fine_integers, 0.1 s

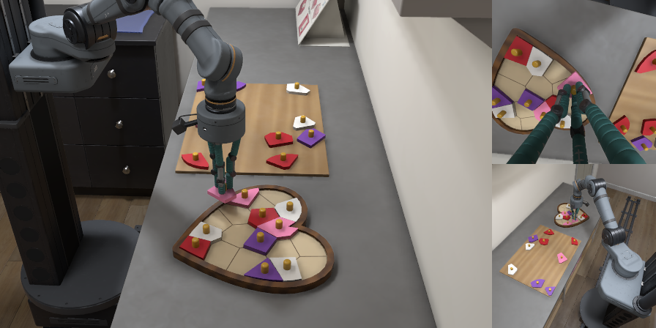R 539 -386 880, 0 1 -100, -81 58 1, 14. Base. Camera 659 -1393 1622, -6 83 -56, 100 7 0
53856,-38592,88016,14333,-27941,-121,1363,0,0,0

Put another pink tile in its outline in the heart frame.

53006,-42455,87216,16268,-26907,61,787,1,-1,0
